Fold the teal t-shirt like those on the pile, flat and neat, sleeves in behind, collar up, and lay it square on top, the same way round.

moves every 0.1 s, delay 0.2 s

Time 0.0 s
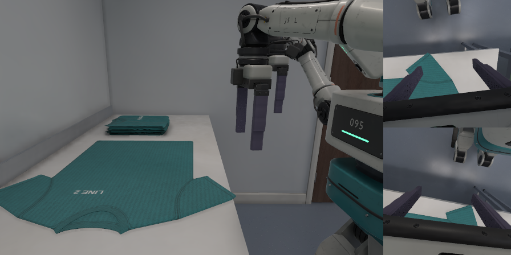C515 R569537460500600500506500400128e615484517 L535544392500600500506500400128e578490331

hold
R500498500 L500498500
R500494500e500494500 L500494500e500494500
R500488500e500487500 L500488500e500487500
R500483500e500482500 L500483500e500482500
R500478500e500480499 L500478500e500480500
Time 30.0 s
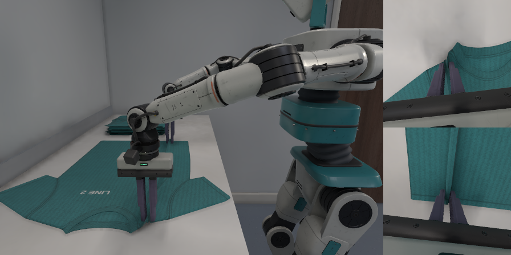C515 R473597543499600500400499501012e542503559 L474597388500600500400500500012e539503363

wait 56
R500499501 L499499499
R500496501 L499495499500500501500
R499491501 L498490499
R498486501500500501495 L498486500500500501500
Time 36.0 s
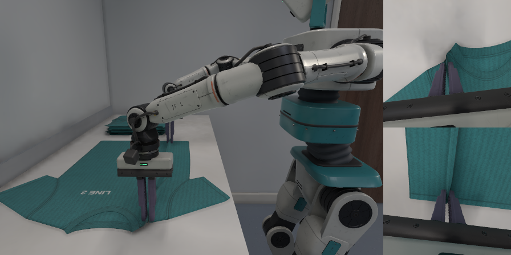C515 R473597543499600500400499501007e542503560 L474597388500600500400500501008e539502363

R497482501500500502500e502485505 L497482499500500502500
R497479501500500503500 L496478499500500502500
R496475501500500503500 L495475499500500503500
R494473501500500503500 L494473500500500503500e505484495
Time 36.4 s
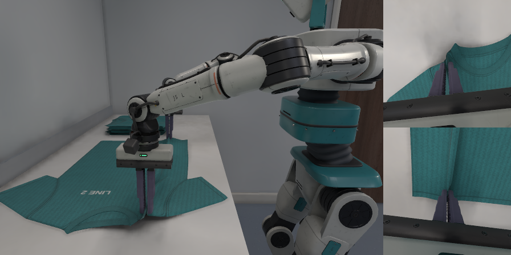C515 R472590543497600500400497501004e543498561 L473590388497600500400497501008e540500361

R493472500500500503500 L494472499500500503500e504483496
R493472500500500504500 L493472499500500504500
R493473501500500504500 L493473499500500504500
R493472501500500504500 L492472500500500504500
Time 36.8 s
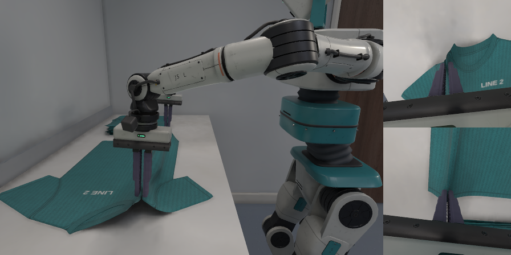C515 R470578543492600500400492501004e545492564 L470578387492600500400492501008e542493358

R492473500501500504500 L491473500500500504500
R491473500501500504500 L491473500500500504500
R491473500500500505500 L492473499500500505500
R490473501500500505500 L491473500500500505500e503487499
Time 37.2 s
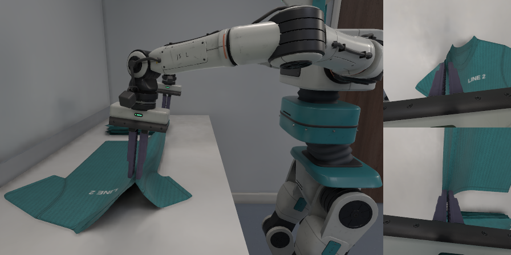C515 R466566544486599501401486501004e547486566 L466565387486599500401486501008e544489357

R490473501500500505500 L490473500499500504500
R489474500500500505500 L489474500499500505500
R489474500500500505500 L489474500500500505500
R489474500500500505500 L488474499500500505500
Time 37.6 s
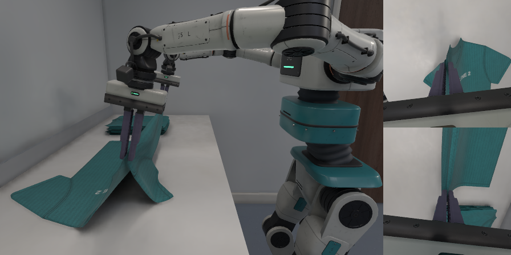C515 R463555544479598500402479501004e548481566 L463555387479598500402479501008e545484356

R487474500501500505500 L487475500500500505500
R486476500501500506500 L487475500500500506500
R487477500500500506500 L487477500500500506500
R489479500500500505500 L489480500500500505500e499491504
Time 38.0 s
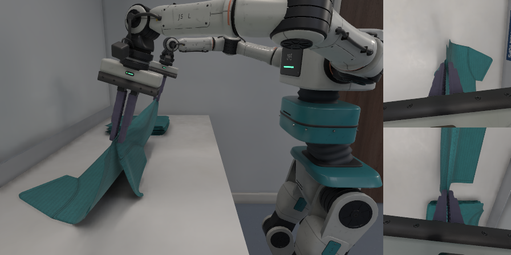C515 R457543544472596501404472501004e548477565 L457543387472596500404472501008e545481357

R490484500500500504500 L490483500500500504500
R491487500500500503500 L491486499500499503500
R494490501500500503500 L494491500
R496493501 L496494500499500502500
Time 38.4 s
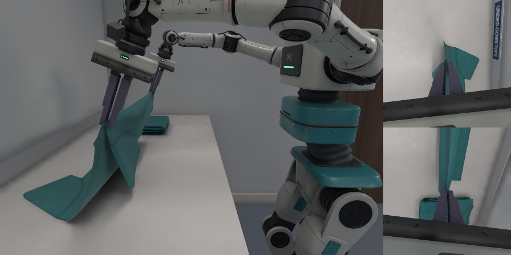C515 R452534544465594501406465501004e548475564 L452534387465594501406465501008e545477358

hold
L500499499
hold
hold
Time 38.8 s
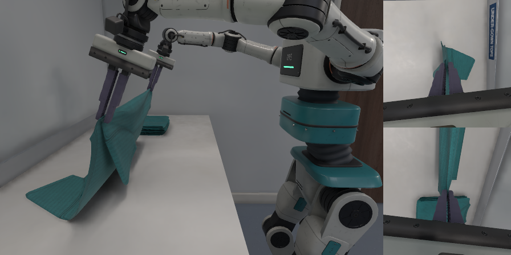C515 R450531544462593500407462501004e548474563 L450531388462593500407462501008e545476359

hold
hold
hold
hold
hold
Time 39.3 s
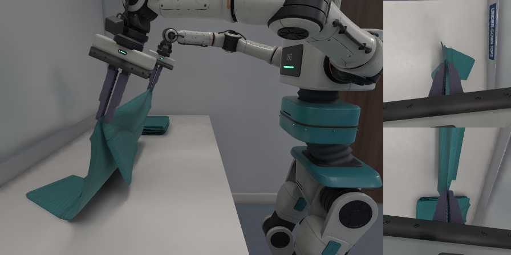C515 R450531544462593500407462501004e548474563 L450531387462593500407462501008e545476359

hold
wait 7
R502502500 L502502500
R505505500500500499500 L505505500500500499500
R509508500500500498500 L509509500500500498500
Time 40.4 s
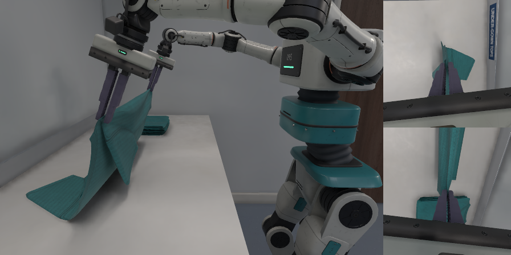C515 R450531544462593500407462501004e548474563 L450531387462593500407462501008e545476359

R512512499500500498500e505497507 L512512500500500497500
R515516499500500497500e506498508 L515516500500500497500
R518519500500500496500e506503510 L518519500500500497500
R521522500500500496500 L520522501500500496500
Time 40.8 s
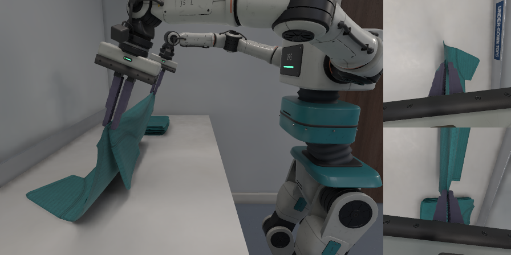C515 R454535544464593501407464501004e550474565 L454535387465594500406465501008e546477357

R522524500500500496500 L522523501500500495500
R523524499500500495500 L523524500500500495500
R523524499500500495500 L523524500500500495500
R523524500500500495500 L523524500500500495500
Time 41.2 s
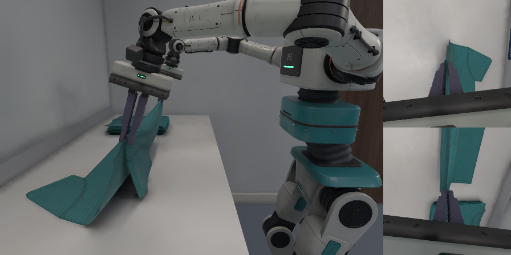C515 R464546543471596501404471501004e553476571 L464546388471596500404471501008e549480352

R523524500500500495500 L523524500500500495500e506504493
R523523500500500495500 L523523500500500495500
R523524499500500495500 L523523501500500495500
R523524500500500495500 L523524500500500495500
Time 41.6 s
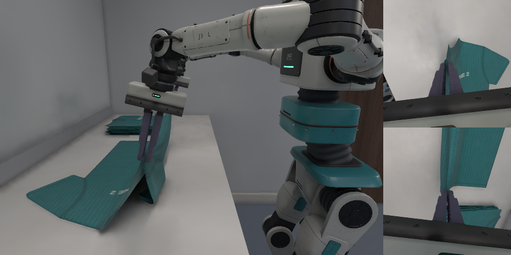C515 R473555543477597501403477501004e556478575 L473556388477597500403477500008e552483348

R522523500500500495500 L522524500500500495500
R521522500500500495500 L521522500500500495500
R520520500500500495500 L520520500500500495500
R516517500500500496500 L516516500500500496500
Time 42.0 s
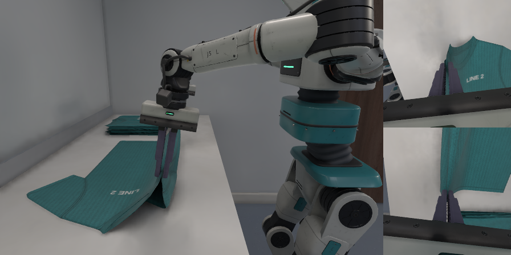C515 R483566543484599501401484501003e558482578 L483566388484599500401484500008e555487346

R513513500500500497500e501501501 L513513500501500497500
R510509499 L509510500e501500499
R505506499500500499500 L506507500500500499500
R500506501500500498500 L501505500
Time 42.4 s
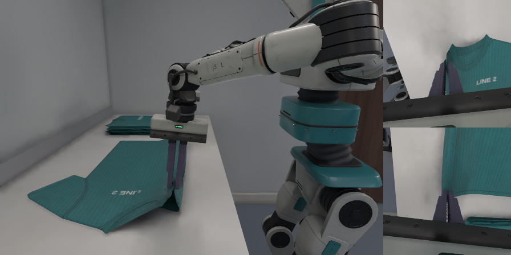C515 R490574543490599501401490501003e559484580 L491574388490599500401490500008e556490344

R495507501 L495507500500500498500
R490510500500500498500 L489510500500500498500
R486514500 L486514501500500498500
R483516500500500498500 L483516500500500498500
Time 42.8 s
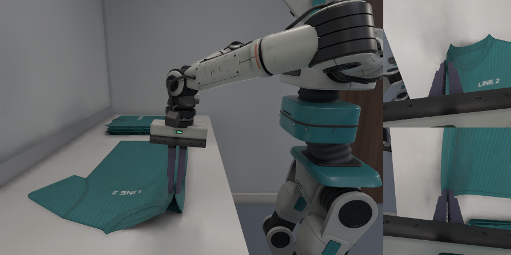C515 R490577543492600501400492501003e557485579 L490577388492600500400492500008e555490345

R482516500500500498500 L482516500500500498500
R482517500500500498500 L482516500500500498500
R482517500500500498500 L482516500500500498500
R482515500500500498500 L483516500500500498500
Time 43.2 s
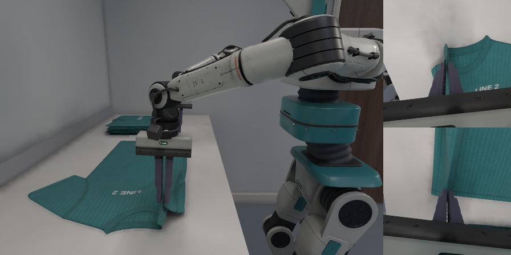C515 R483585543496600500400496501003e551490572 L483585388496600500400496500008e548493351

R483514500 L484514500500500498500
R488510500500500499500 L487510500
R492506500 L492506500
R496503500 L496503500499500500500
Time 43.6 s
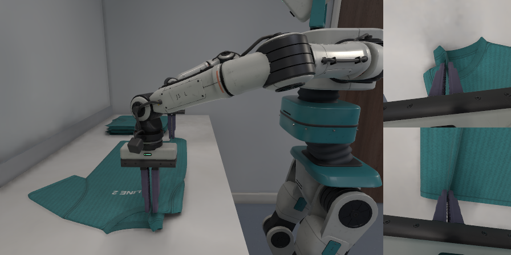C515 R476591543499600500400499501003e544497563 L476591388500600500400500500008e541498359

hold
hold
L500500499500500501500
hold
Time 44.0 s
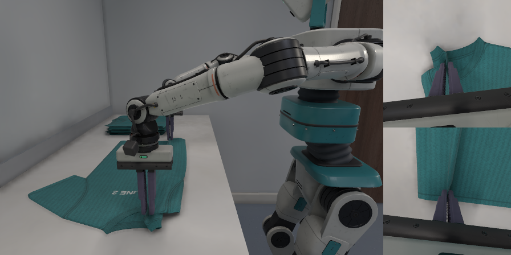C515 R474593543500600500400500501003e542499560 L474592388500600500400500501008e540500362

hold
hold
R500500501500500500512
hold
R499500500
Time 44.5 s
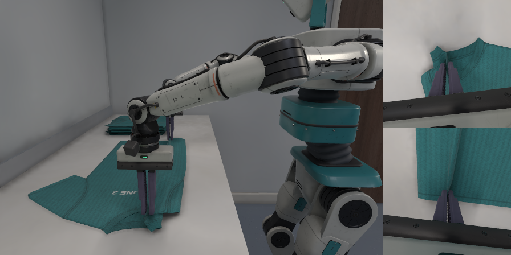C515 R474592543500600500400500501003e542499560 L474592388499600500400499501008e540500361

hold
R500500499500500500508
R500500500
R499499501
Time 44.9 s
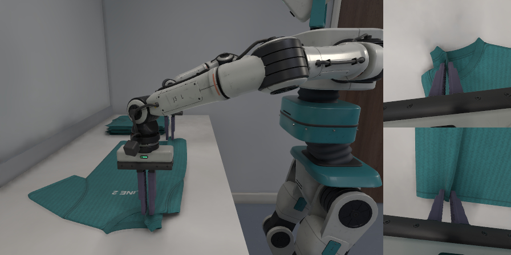C515 R474592543500600500400500501023e542499560 L474592388499600500400499501008e540500361

R498498500
R499498499
R499496500
R500493501
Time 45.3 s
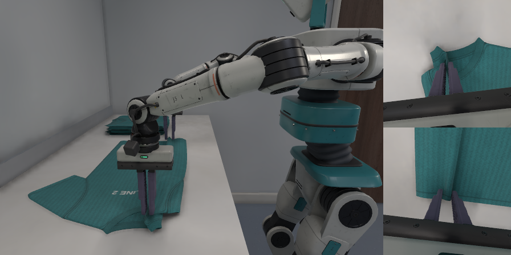C515 R473592543500600500400500501023e542499560 L474592388499600500400499501008e540500361

R500489500
R501486500
R502486500
R504488501500500499497
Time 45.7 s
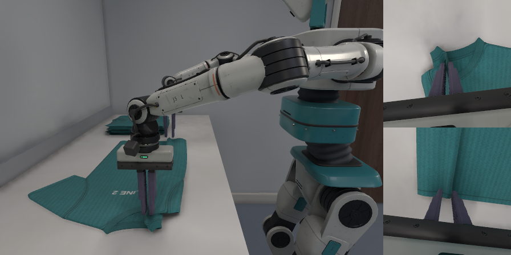C515 R473588543499600500400499501023e543497561 L474592388499600500400499501008e540500361

R509491501
R515494501500500500500
R520497502500500500495
R521498502500500500488
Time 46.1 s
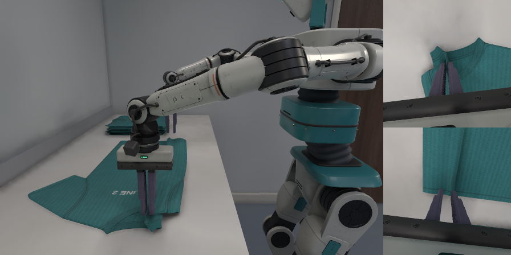C515 R476583543500600500400500501020e544494564 L474592388499600500400499501008e540500361

R520501501
R520506501500500499493
R517510501e507498508
R513513501
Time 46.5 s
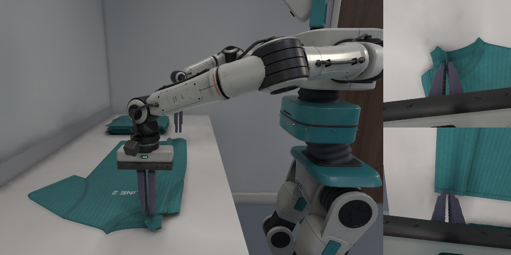C515 R485583544499600501400499501000e550491572 L474592388499600500400499501008e540500361

R508514500 L500500500
R505514500
R502511500
R500508500
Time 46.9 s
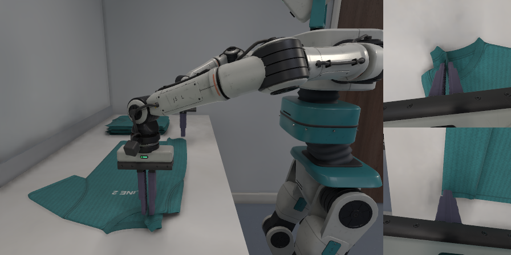C515 R490589544500600501400500501000e552491574 L474592388499600500400499501008e540500361

hold
R500501500
hold
hold
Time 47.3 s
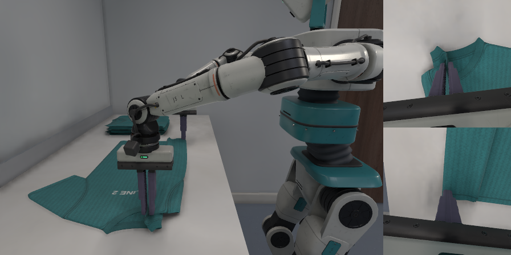C515 R491592544500600501400500501000e552493574 L474592388499600500400499501008e540500361

R500502500
R500504500
R501506500
R501507500
R501508500
R501508500
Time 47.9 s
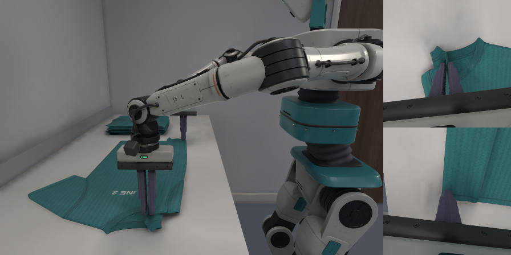C515 R491594544500600501400500501000e552494574 L474592388499600500400499501008e540500361

R501506500
R501504500
hold
hold
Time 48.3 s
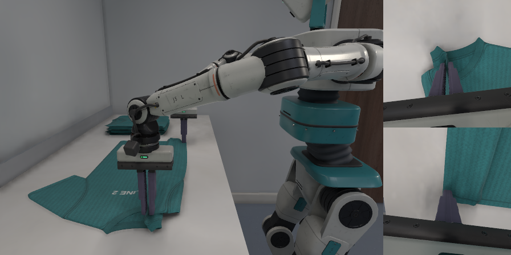C515 R491597544500600501400500501000e551495574 L474592388499600500400499501008e540500361

R503502500 L502500500
R506502500 L504500500
R511502501 L507500499
R515502501 L510500500e503494494
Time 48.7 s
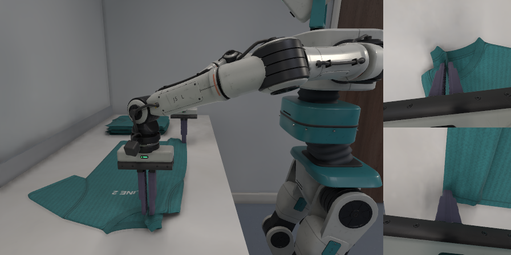C515 R491597544500600501400500501000e552495574 L474592388499600500400499501008e540500361

R518502500 L512500500
R521502500 L514501500
R523502500 L515501500
R523502500e515503514 L515500500500500499500
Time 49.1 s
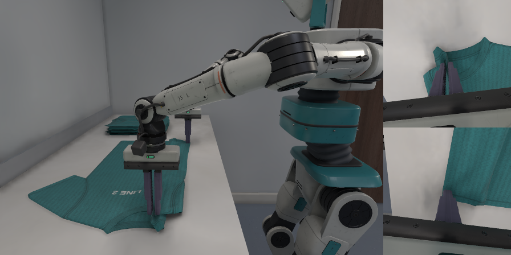C515 R497597544499600501400499501000e555494577 L478592388499600500400499500008e542498358

R523502500 L515500500
R523502501 L515501500
R523502501 L515500500e508496491
R523502500 L516500500e508495492
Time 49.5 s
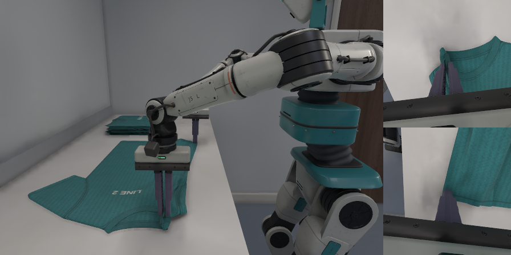C515 R506597544499600501400499501000e561494583 L485593388500600500400500501008e546498353

R523502500e514502510 L515501500e507496491
R523502500e515508511 L515501500
R523502500e517509512 L515500500
R522502501 L515500500
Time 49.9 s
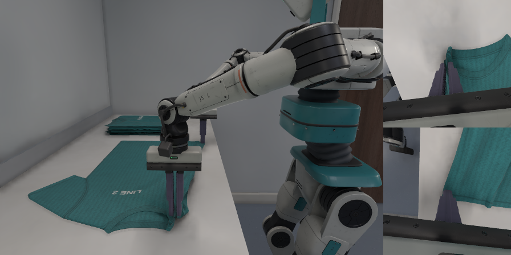C515 R516597544499600501400499501000e566493587 L492593388500600500400500501008e549496349

R519502501 L513501500
R516502500 L511501500
R513502500 L508500500
R509502501 L505500500
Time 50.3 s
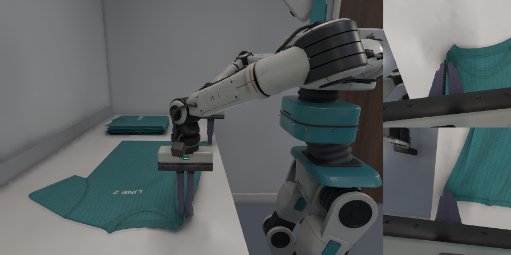C515 R525597544499600501400499501000e573496591 L499593388500600500400500501008e553495346

R505502501 L502500500
hold
hold
hold
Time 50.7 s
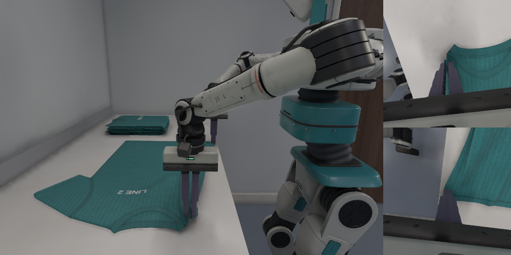C515 R528597544499600500400499501000e575496593 L501593388500600500400500501008e555495345

R501499501
R501496501
R500491500
R499487499500500500510
R497485498500500500507
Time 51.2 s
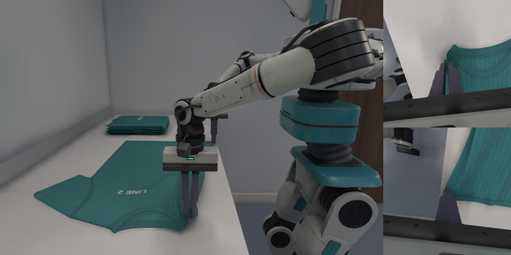C515 R529596544500600500400500501000e575496593 L501593388500600500400500501008e554495345

R494485499500500500524
R488486498
R484487498500500500538
R481490498
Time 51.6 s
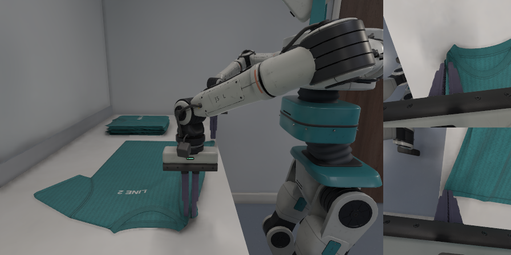C515 R527590544500600500400500501010e576494593 L501593388500600500400500501008e554495345

R480493498500500500540
R479498498500500500525
R479502498500500500529e485496490
R480505497
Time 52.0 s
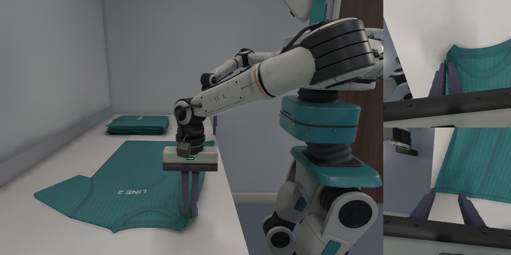C515 R519585543500600500400500501069e571492590 L501593388500600500400500501008e554495345

R480506498500500500510
R484509498
R489511498
R494513499500500501500
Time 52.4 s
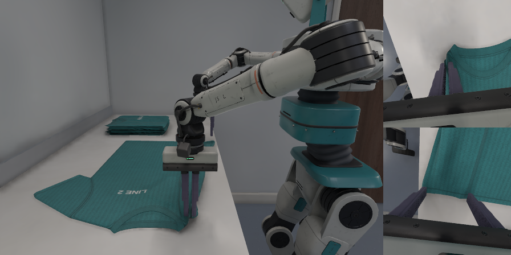C515 R510587542500600500400500501104e564492586 L501593388500600500400500501008e555496345

R497513500
R499511500
R499507500
R500506500
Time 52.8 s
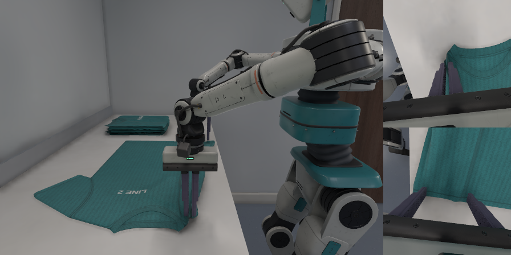C515 R507593541500600500400500501104e561495583 L501593388500600500400500501008e555496345

R500505500
R500504500
R500504500
R500505500
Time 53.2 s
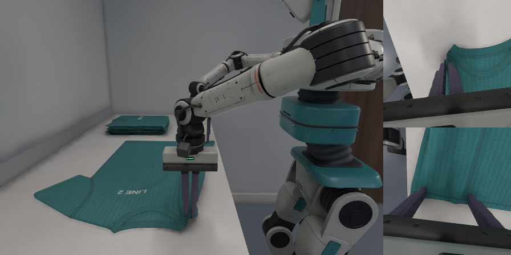C515 R507595541500600500400500501104e560496583 L501593388500600500400500501008e555496345

R500504500
R500503500
hold
hold
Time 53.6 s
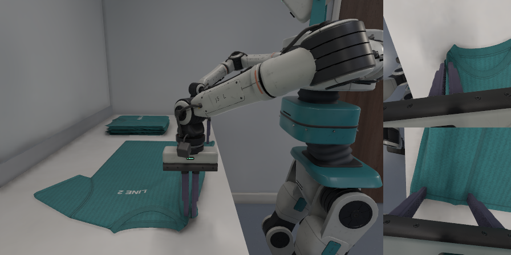C515 R507597541500600500400500501104e560497582 L501593388500600500400500501008e555496345

R500503500500500501493
R499503500500500501490
R498503500500500501490
R498503501500500501490
